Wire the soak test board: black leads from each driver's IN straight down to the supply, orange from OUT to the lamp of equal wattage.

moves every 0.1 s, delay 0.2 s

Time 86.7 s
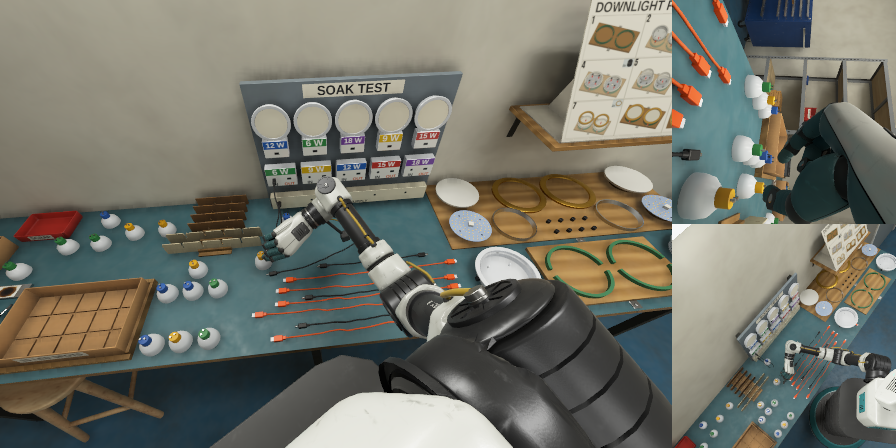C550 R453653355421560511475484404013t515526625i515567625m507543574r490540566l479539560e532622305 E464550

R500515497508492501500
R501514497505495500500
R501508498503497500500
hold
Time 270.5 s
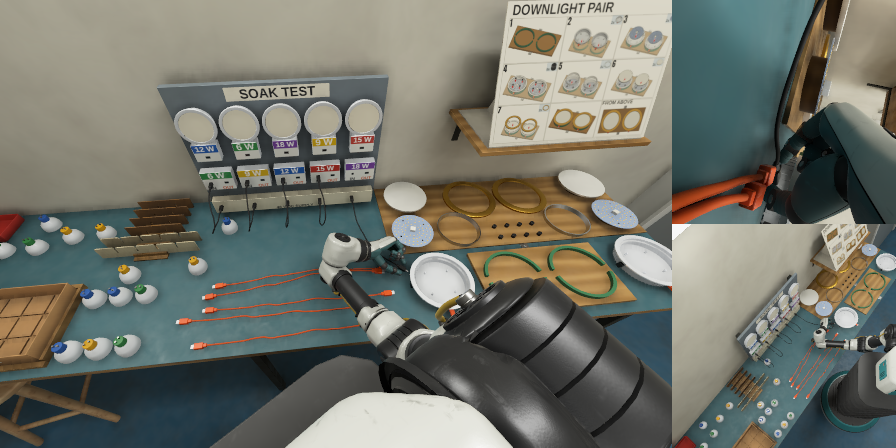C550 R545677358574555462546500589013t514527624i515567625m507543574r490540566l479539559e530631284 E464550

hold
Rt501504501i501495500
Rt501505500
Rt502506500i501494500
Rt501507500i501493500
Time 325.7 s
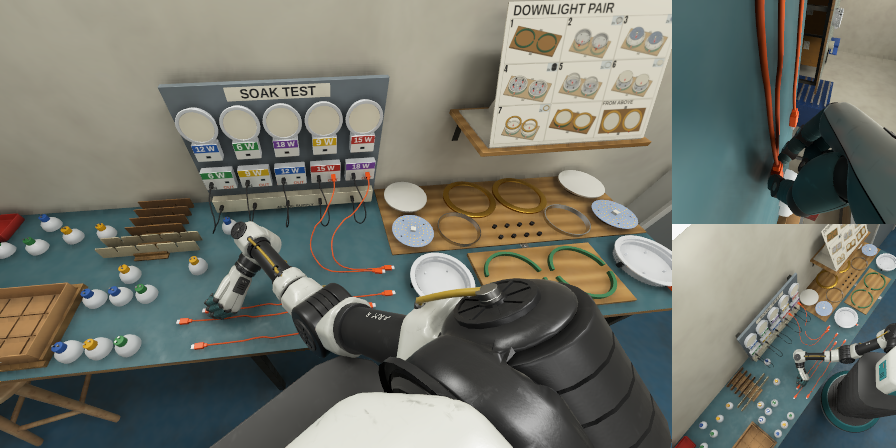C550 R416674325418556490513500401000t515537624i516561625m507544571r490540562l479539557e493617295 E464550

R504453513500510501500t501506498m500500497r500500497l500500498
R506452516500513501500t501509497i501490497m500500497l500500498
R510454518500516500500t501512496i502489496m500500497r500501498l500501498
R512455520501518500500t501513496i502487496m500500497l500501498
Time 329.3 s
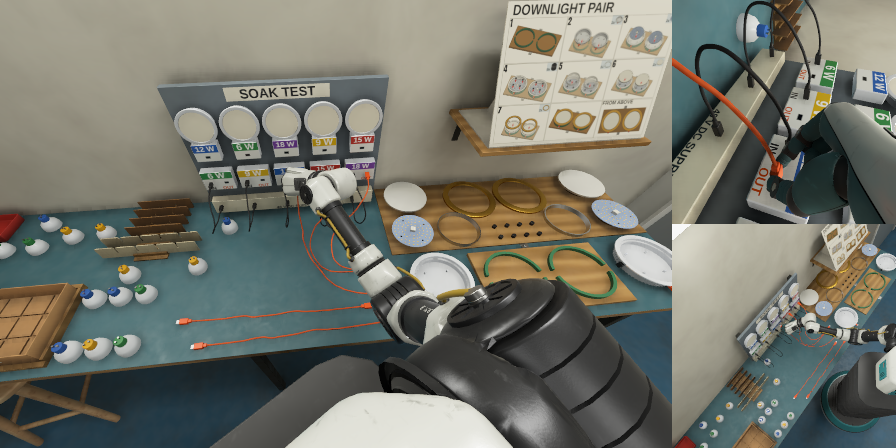C550 R468641409490558581401499489001t515536624i515561625m507545563r490543556l478542551e528624302 E464550

R499498504
R499497504t501508498
hold
R500499502t500511497i501491497
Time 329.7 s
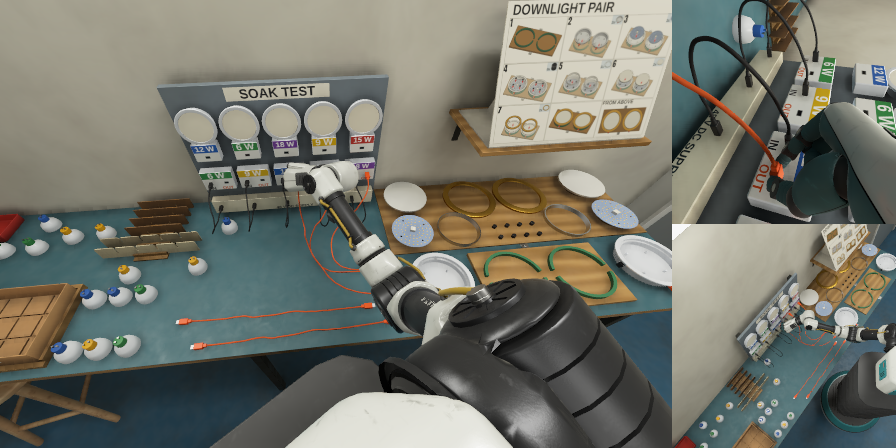C550 R468640411488562578401497488001t516536624i516560625m507545562r490543556l478542551e528621306 E464550

Rt500513496i502489496
Rt500515495i502487496
Rt501519492i503482493
R500498503501500498500t502529487i505473488m500500501
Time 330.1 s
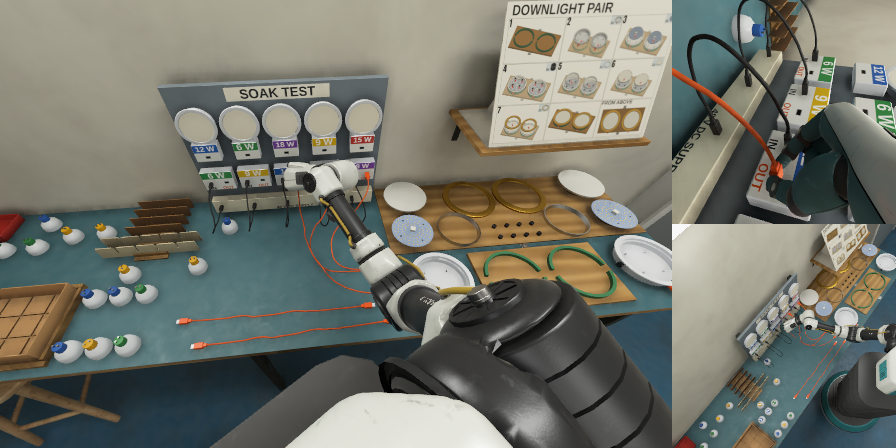C550 R468640411488562578401497488001t516536624i516560625m507545562r490543556l478542551e528621307 E464550

R500498505501500497500t503530486i506471486
R499498507t502529486
R499498507
R500498507
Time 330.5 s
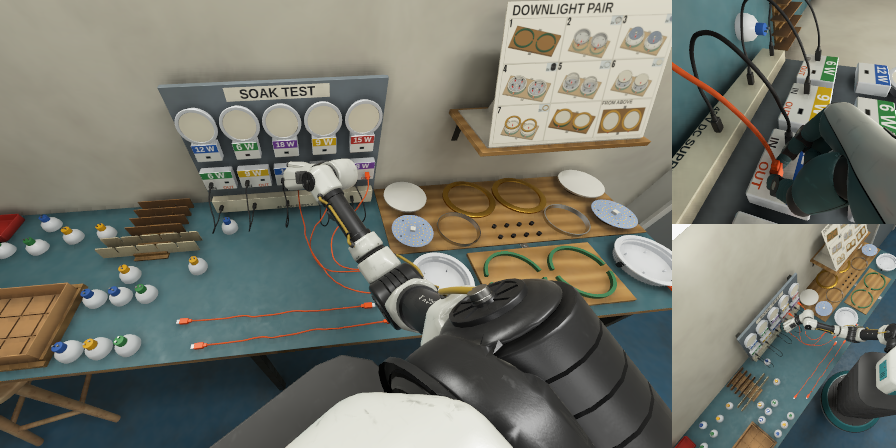C550 R468640412490562578401499487000t516538624i516560625m507545563r490543556l478542551e527620308 E464550

R500499505
hold
hold
R499499502t501515494i503484494
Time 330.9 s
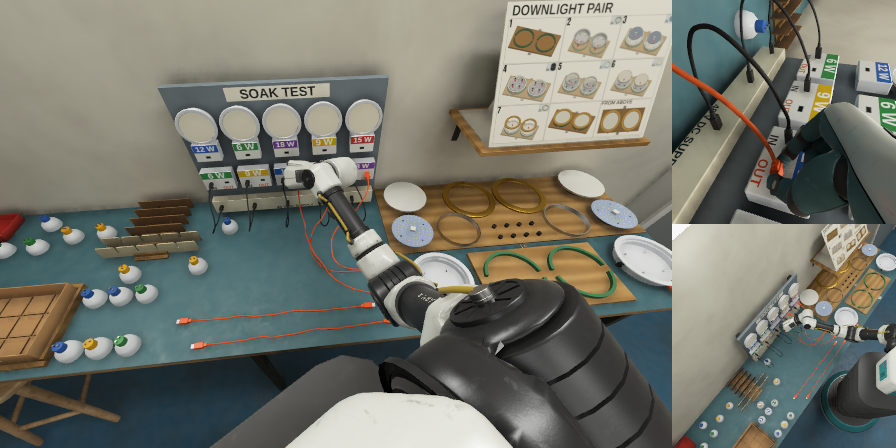C550 R468640413489562578401499487000t516538624i516560625m507545563r490543556l478542551e527620309 E464550

R499499501t500501500i500499500
R499499500500500500500t500498500i500502500
R500499499t500496500i499504500
Rt500492500i500506500m500500502r500499502l500499501
R499497497t499491500i499507500m500499505r500498504l500499503
R499495494t499494500i500502500m500499504r500499503l500499503
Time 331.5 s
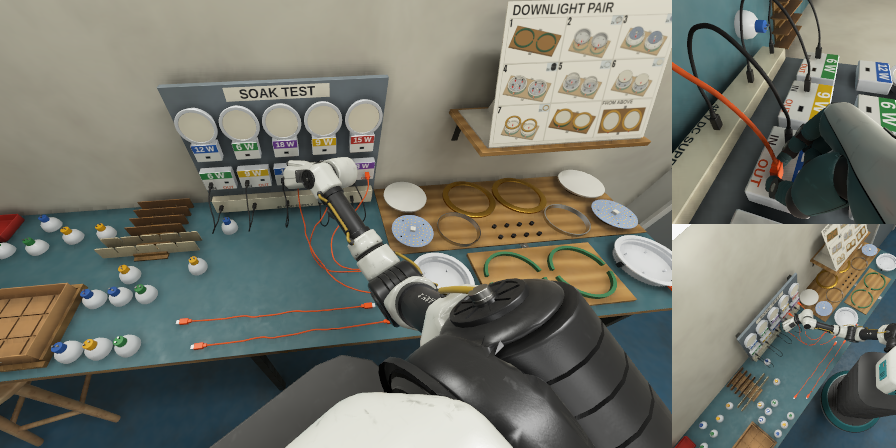C550 R468640413489562578401499487004t516535624i515563625m507545563r490543556l478542551e527620308 E464550

R500493492m499500506r500499506l501499505
R501491489m499500503l500500503
R503489487r500499505l500500503
R508488486m500500502r500500502
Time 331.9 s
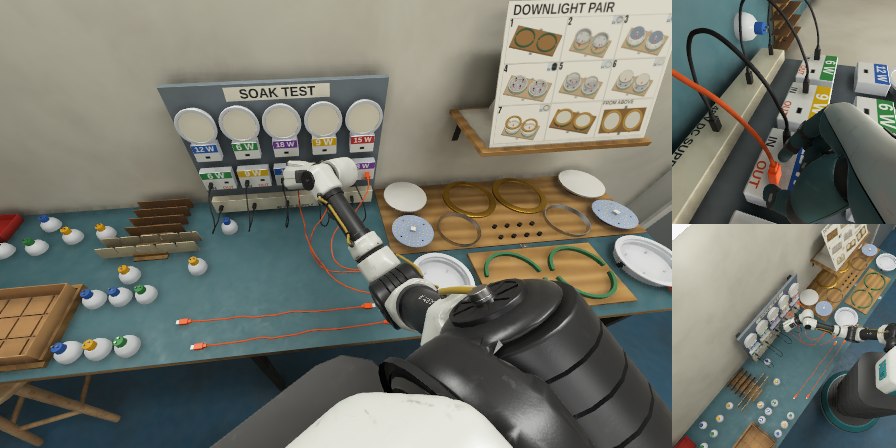C550 R468639411489562578401499487013t516527624i515568625m507544568r490541561l478540555e528621307 E464550

R516488488501499500500r500500502
R528489490m500500502l501500501
R538491493502499501500m500500502
R545493496m500500502
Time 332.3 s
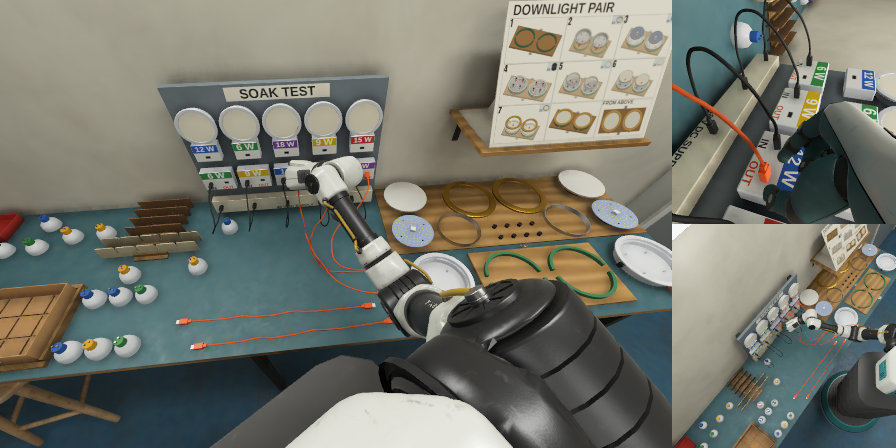C550 R472635407489561578401499487013t515527624i515567625m506544571r490540565l478540558e534622304 E464550

R548495498502499501500m500500502l500499501
R550496500
R550497501502500500500
R549499503
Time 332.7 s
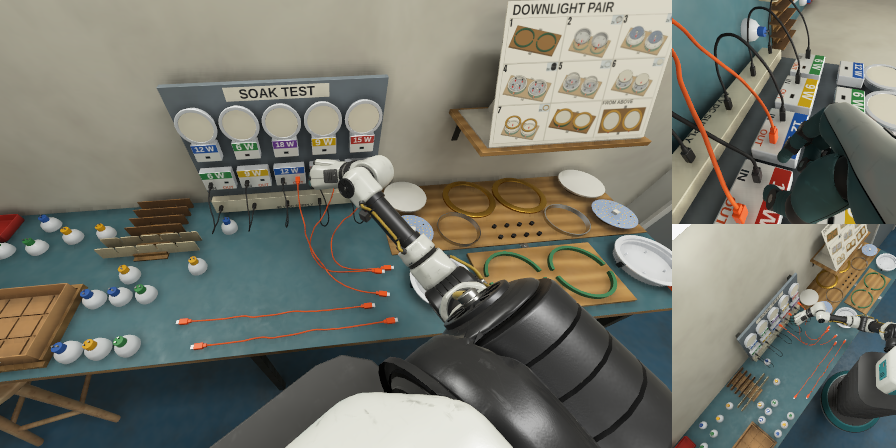C550 R490633405488559579401499486013t515527624i515567625m506543574r490540566l479540559e557617304 E464550

R547500503502501499500
R542502505502502499500
R534504506501502499500
R524506507501502499500
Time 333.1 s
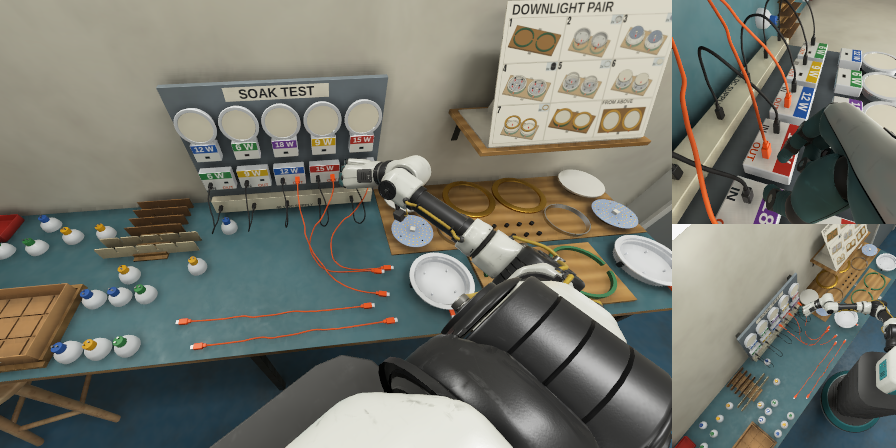C550 R511633406488557581401499486013t515527624i515567625m506543574r490540566l478539559e581600304 E464550

R514506506501502499500
R505504504
hold
R499499499
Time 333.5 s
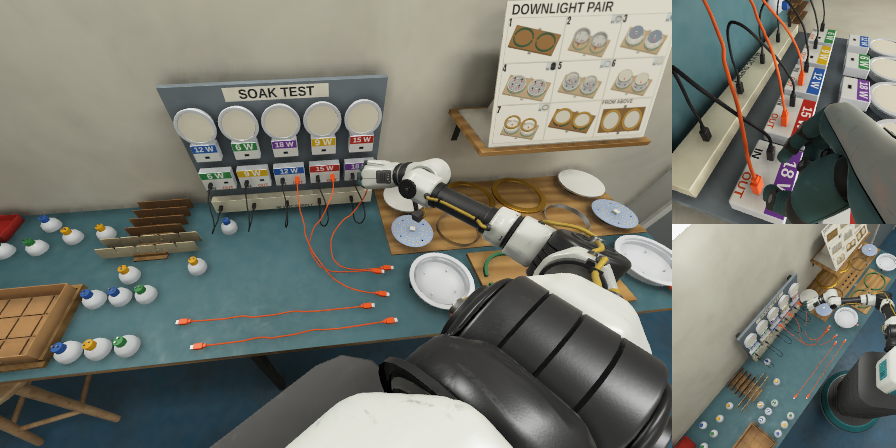C550 R522635409491556582401500489013t515527624i515567625m506543574r490540566l478539559e588592305 E464550

hold
R499499500
R499504508501501500500
R497510516
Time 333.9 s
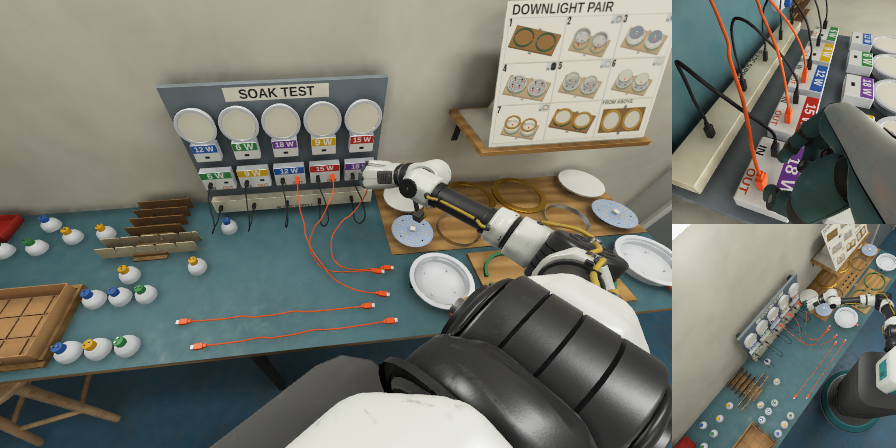C550 R523636410491556582401500489013t515527624i515567625m506543574r490540566l478539559e587592305 E464550

R496511516
R496508512
R498503506
hold
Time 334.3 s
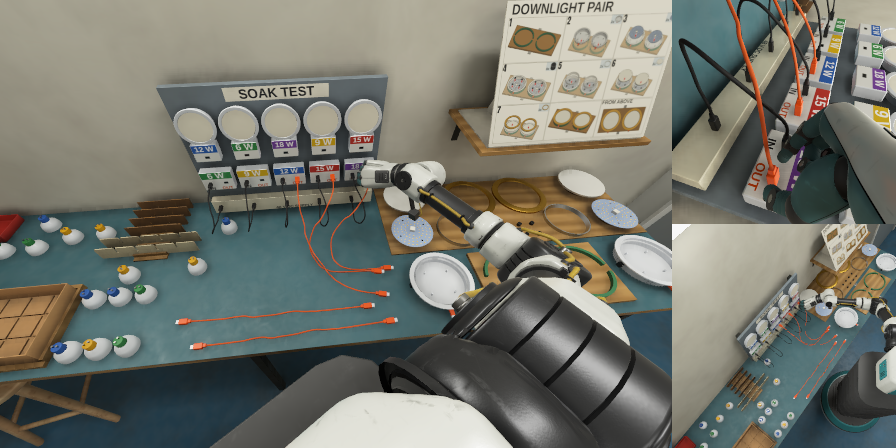C550 R522640416492556583401500490013t515527624i515567625m506543574r490540566l478539559e580599306 E464550

R500498498500500500500
hold
R499498499
hold
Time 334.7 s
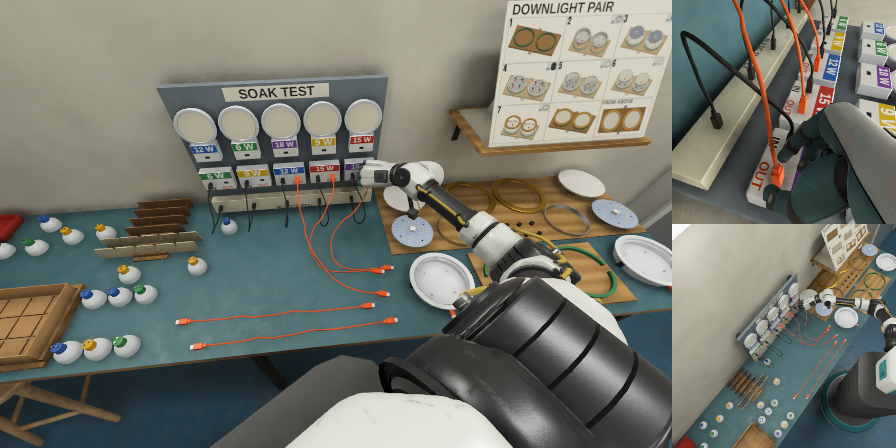C550 R522641417492556583401500490013t515527624i515567625m506543574r490540566l478539559e578601307 E464550

R498499499
R498499499500500501500
hold
hold
Rt500503500i500496500
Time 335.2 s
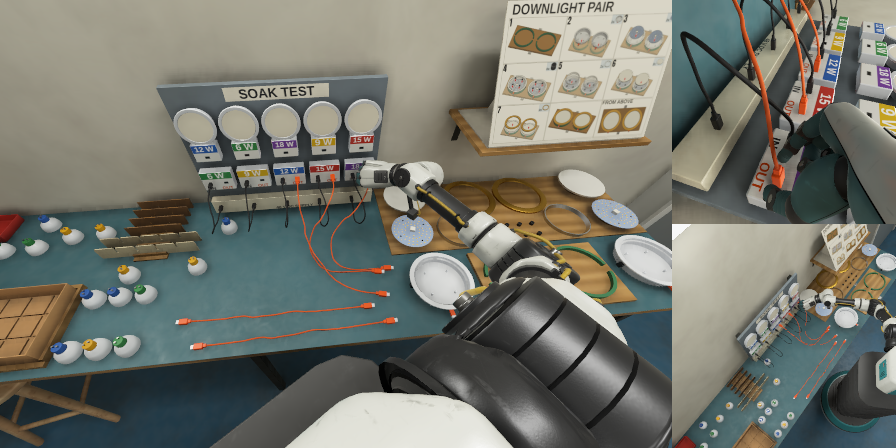C550 R522641417491556583401500490013t515527624i515567625m506543574r490540566l478539559e578601307 E464550

hold
Ri500496500
Rt499503500i500496500
Ri500496500
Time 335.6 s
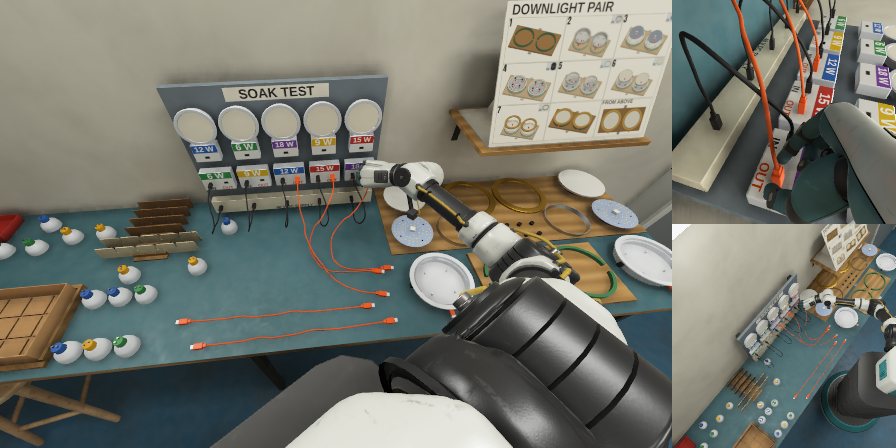C550 R522641417491556583401499490010t516529624i515564625m506543574r490540566l478539559e578601307 E464550

Rt499503500i500495500
Rt500503500i500495500
Rt500503501i500500499
Rt500499500i500498499
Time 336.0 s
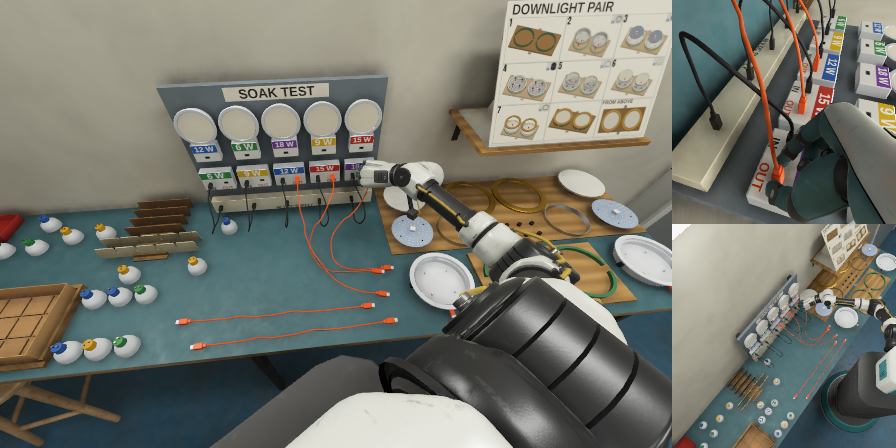C550 R522641417491556583401499490005t515532624i515560626m506543574r490540566l478539559e578601307 E464550

Rt501506498i501491497m500500499r500500499
Rt502513495i503484495m500500497r500500497l501500497
Rt502519493i503480492
Rm500500497r500500497
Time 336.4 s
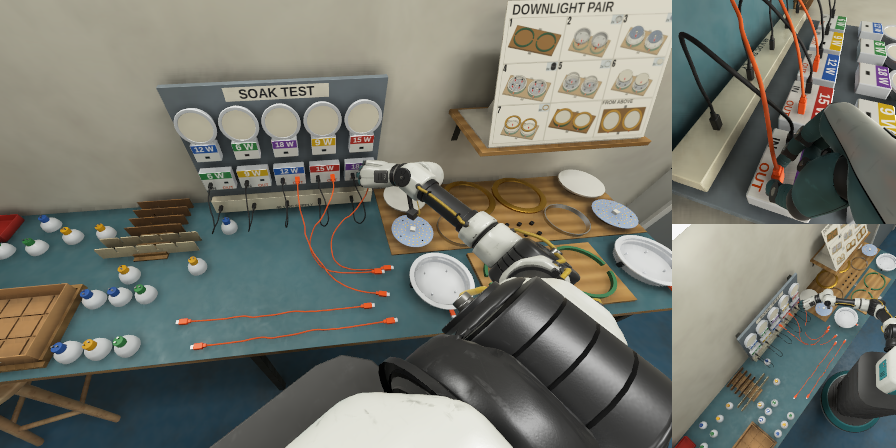C550 R522641417491556583401499490003t515533624i516559625m506544574r490540566l478539559e578601307 E464550

Rm500500497r500500497l501500498
Rm500500497r500500497l501501498
Rm500500497r500500497l500500498
Rm500500497r500500497l500500498
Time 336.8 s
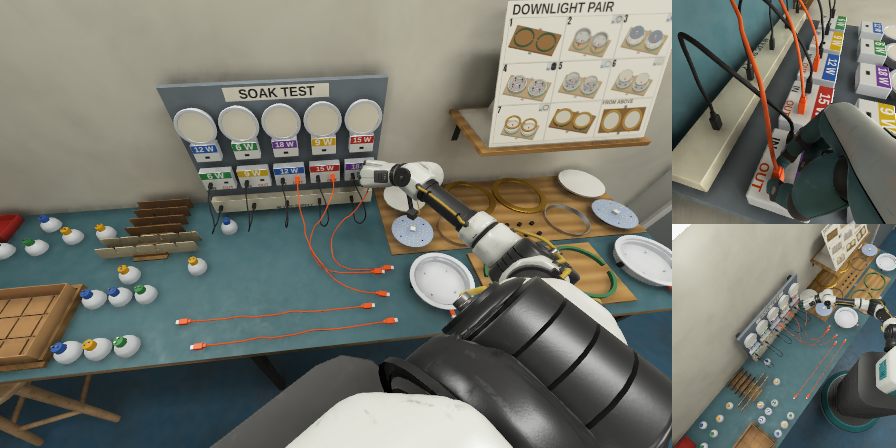C550 R522641417491556583401499490001t515534624i516557625m506544570r490540562l479539556e578601307 E464550

Rt502520492i504479491m500500497l500500498
R499497499t503522492i505477490m500500497r500501497l500501498
Rt503522491m500500497
R501497500i505476489m500500497l500501499
R502497502t503523491m500501498r499501499l500501499
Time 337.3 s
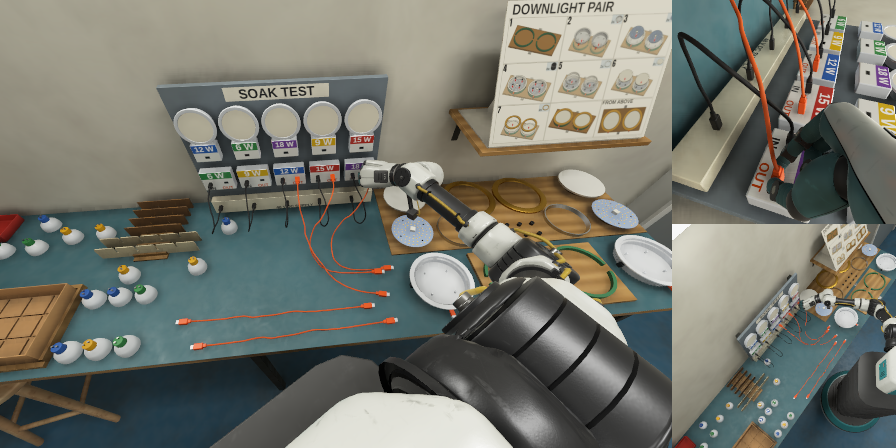C550 R522641417491556583401499490001t515534624i516557625m507544566r491540558l479540552e578601307 E464550

R501497504500500500500
R501497505
Rr500502499
hold
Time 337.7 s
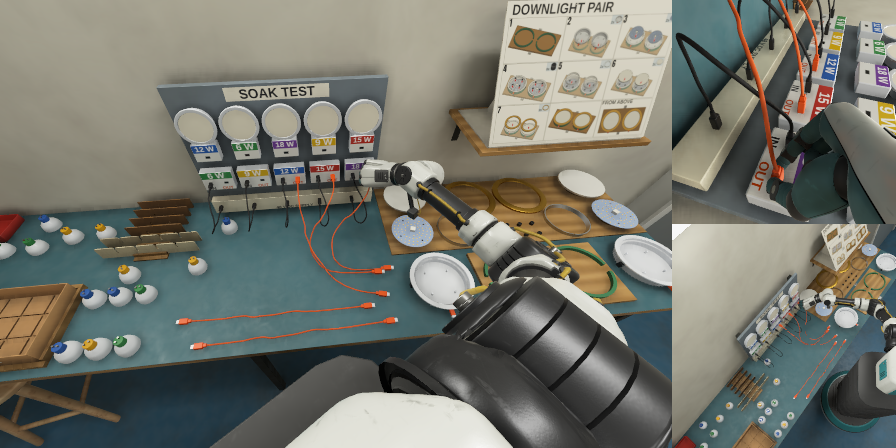C550 R522641418491556582401499489002t515534624i516557625m507545563r490542556l478541551e577601308 E464550

hold
R500498503t501512496i502488495r500499500
R500498501t500499500i500499500
R499498500t500498500i500502500
R499498499500500500500t500496500i500503500
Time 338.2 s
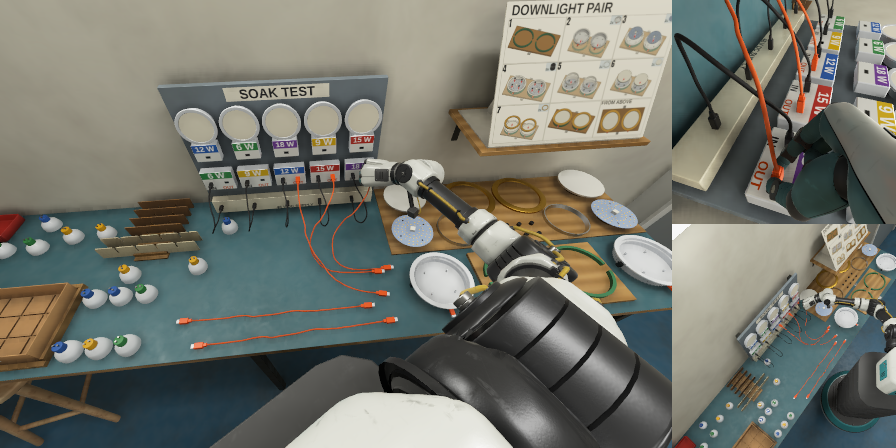C550 R522641418490556582401499489002t515534624i516557625m507545563r490543556l478541551e577601309 E464550

Rt500490500i499511499m500500502r500499502l500499501
R499497497t500482500i499521499m500501504r500499504l501497503
R499495495t500486501i500518500m500500505l500498505
R500493493i500509500m500498508r500499506
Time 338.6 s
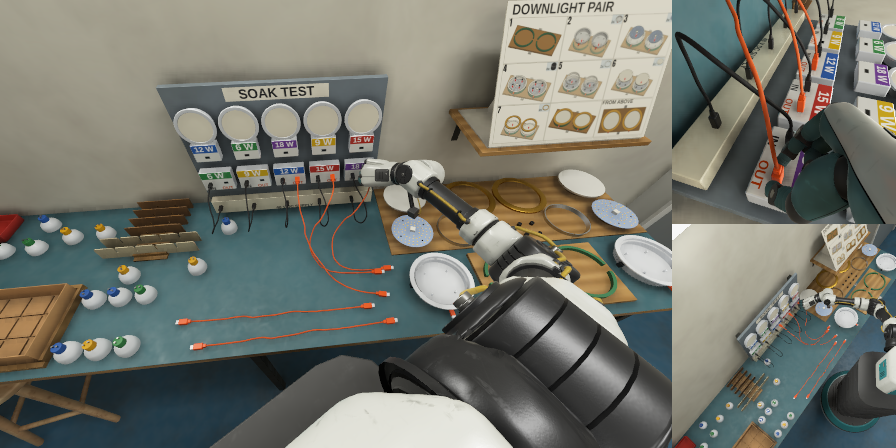C550 R522641418490556582401499489009t515529624i516563625m507545563r490542556l478541551e578600308 E464550

R500492489i500501500m500498507l500500502
R500490486r500500504l501500502
R496488484500499500500i500499501r500500502
R490486482500498499500r500500502l500500502
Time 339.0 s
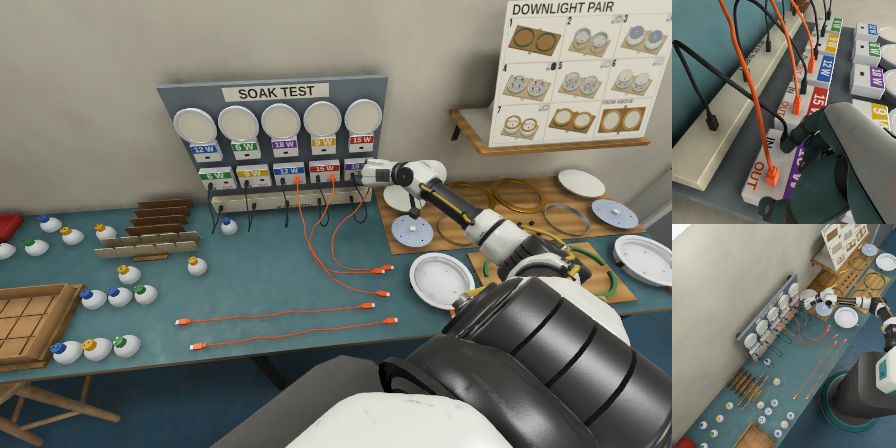C550 R523639415490556582401499489031t515515625i515579625m507543572r490540563l478539556e581598306 E464550

R481488478499497499500l500500502
R473490474499497499500m500500501
R468496470500498499500
R465502467501498499500
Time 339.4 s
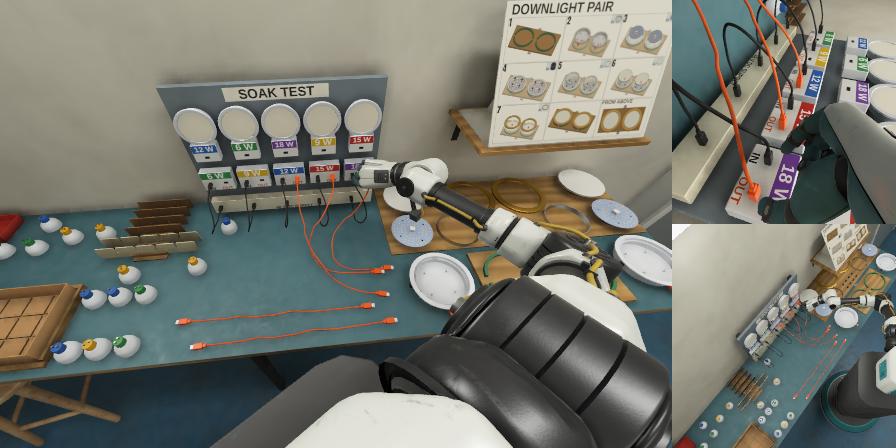C550 R518634408489557582401499487031t515515625i515578626m507543574r490540566l478539558e587593304 E464550

R464507465501499499500
R465510466501501499500
R466513467501502499500
R469515471501503499500
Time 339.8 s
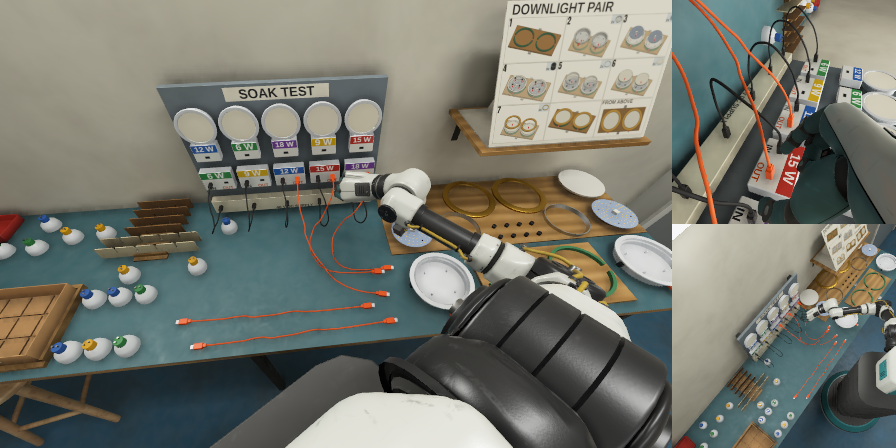C550 R505635395488557582401501484031t515515625i515578626m507543574r490540566l479539559e582605297 E464550

R473517481500503499500
R479518493500502499500
R487517507
R494517518
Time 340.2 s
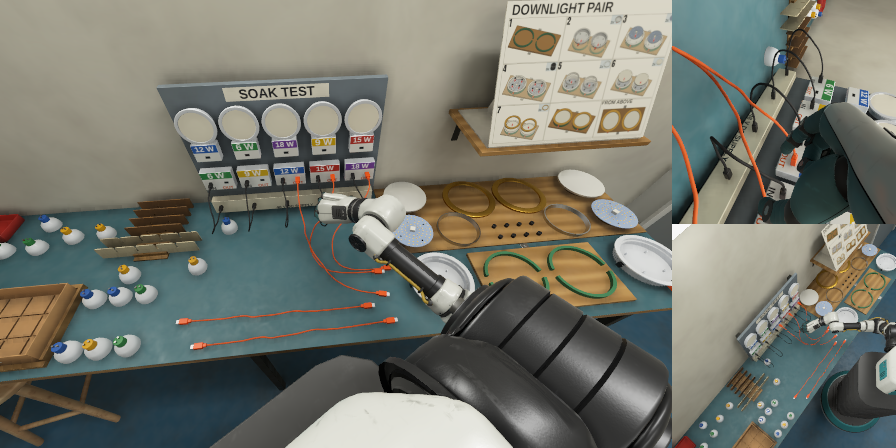C550 R492642383492556583401503488031t515515625i515578626m507543574r490540566l479539559e565623284 E464550

R497516524
R497515524
R495513522
R493512520
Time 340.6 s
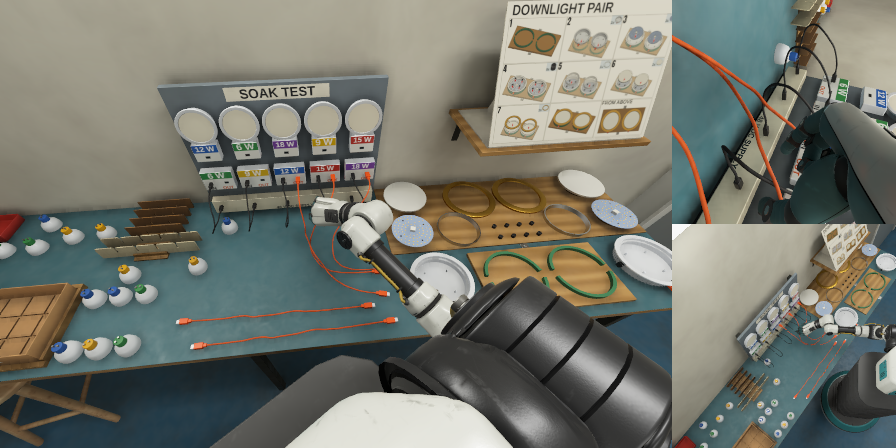C550 R489650390493556583401503489031t515515625i515578626m507543574r490540566l479539559e556627286 E464550

R493511519
R494511517
R495509514
R496507511
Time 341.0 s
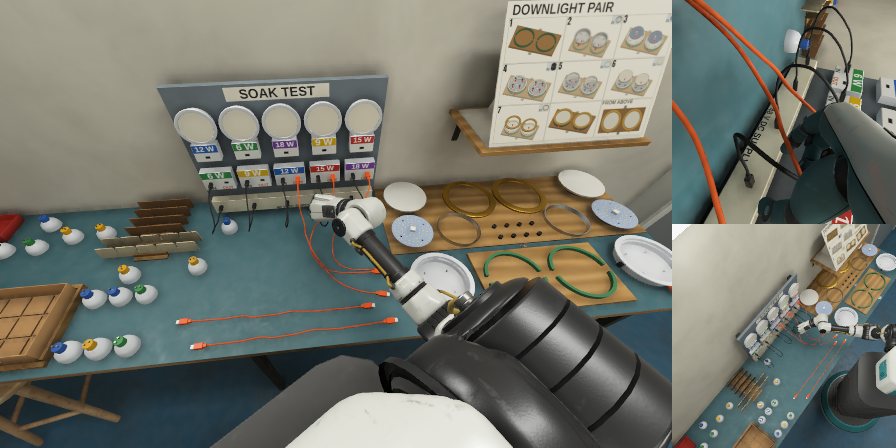C550 R487656399493556583401503489031t515515625i515578626m507543574r490540566l479539559e548626292 E464550

R497504508
R497502505
hold
hold
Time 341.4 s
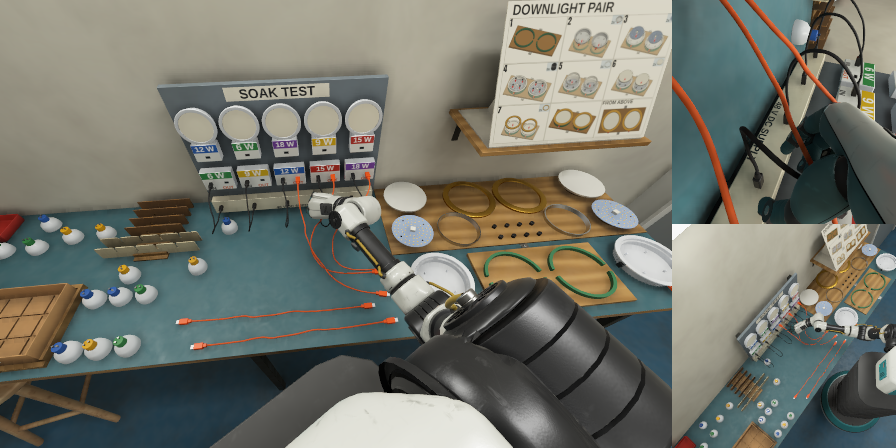C550 R485660404493556583401503489031t515515625i515578626m507543574r490540566l479539559e544626296 E464550

hold
hold
R500500501t500512500i500487500
R499501503
R499503506t500505499i500497499
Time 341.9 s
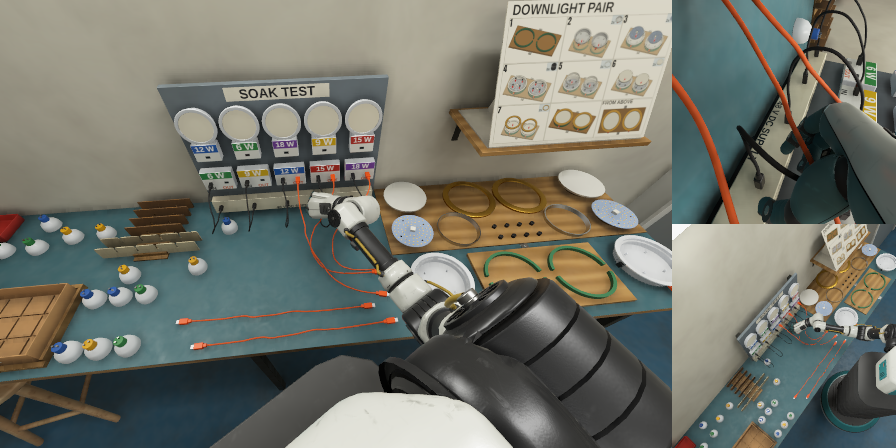C550 R485660405493556583401503489030t515515625i515578626m507543574r490540566l479539559e543626296 E464550

R498504508500501500500t500508498i501491498m500500499r500500499
R498504509t500503500i500498500m499500500r500500501
R497505509t500506499i501491498m500500499r500500499
R498505508t501515496i502484495m500500497r500500497l500501498
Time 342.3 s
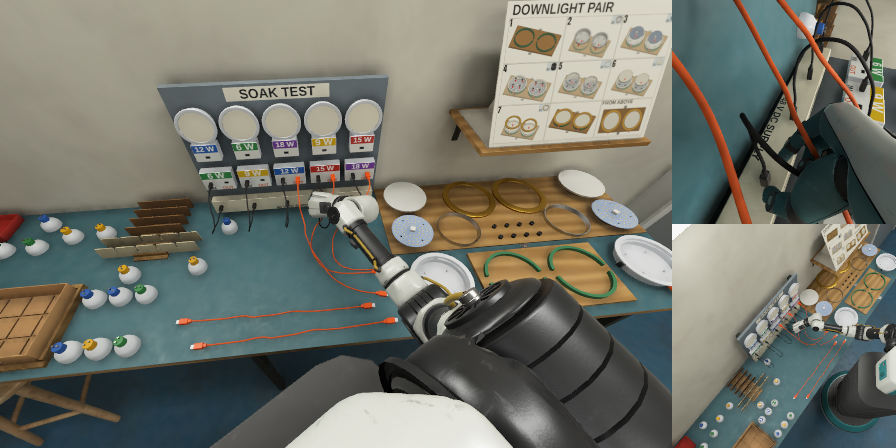C550 R484662408493556583401503490012t515527624i516565625m507543574r490540565l479539559e541625298 E464550

R498504508t500499500i500501500m500500501r499500500l500500501
R498503506t500503499i500499500m499500500r499500500l501500500
R499502506t499492502i498514504m500500502r500500502l500500502
R499503507i497516505l500500501
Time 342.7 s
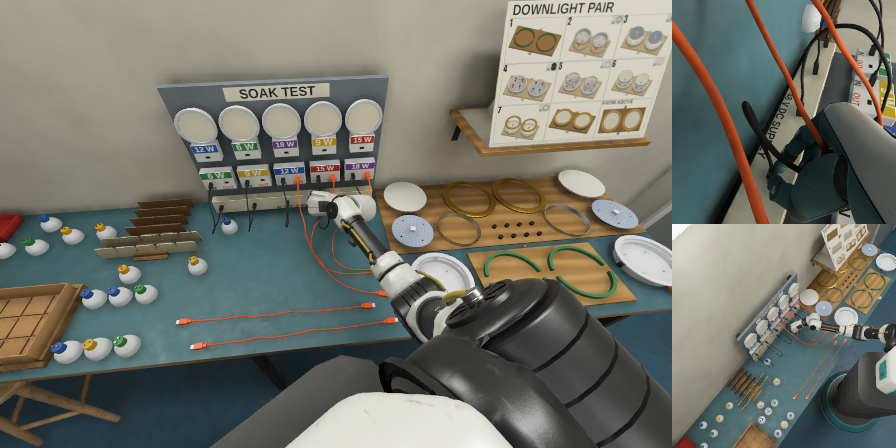C550 R484665412493556583401503490000t516534623i517553621m506543573r490540565l479539559e538624302 E464550

R500503507i497519506
Rt500498501i496522506l501500501
Ri496524505
Ri496525505
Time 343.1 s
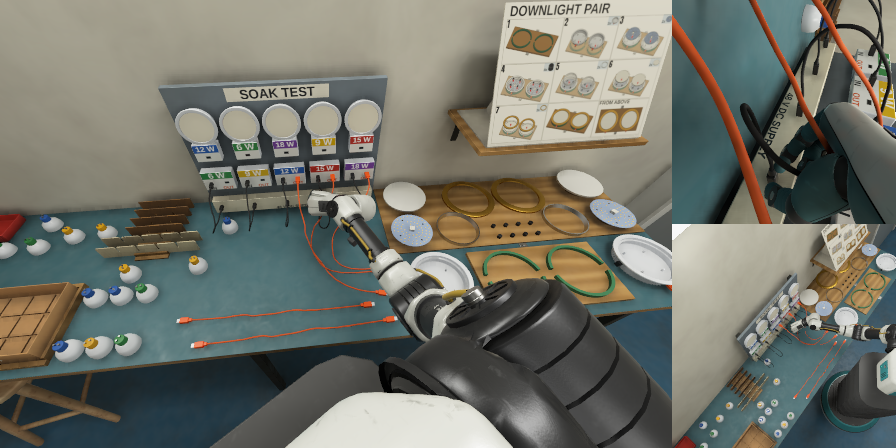C550 R484665413493556583401503490005t515529624i517554622m506543574r490540566l478539560e537623304 E464550

Ri496527505
Ri496529505
Ri495531504
Ri495533504
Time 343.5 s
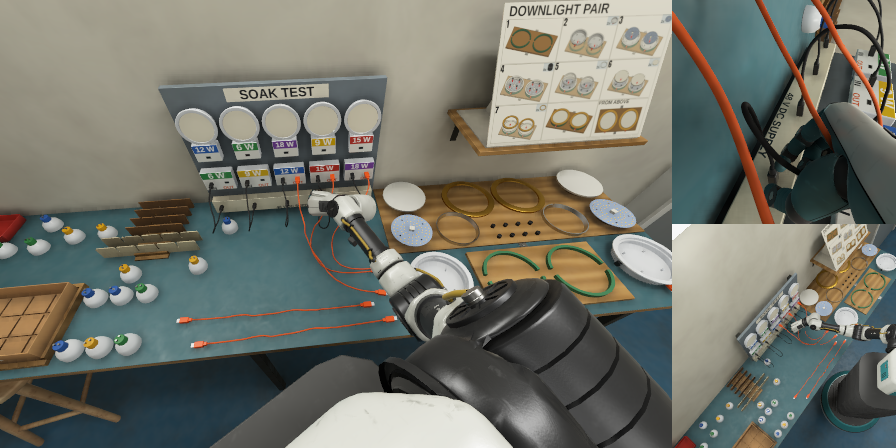C550 R484665413493556583401503489006t515528624i517556623m506543574r490540566l479539560e536623305 E464550

R497503507i499506500
Ri502485499l500499500
Ri503481499
Ri502487499
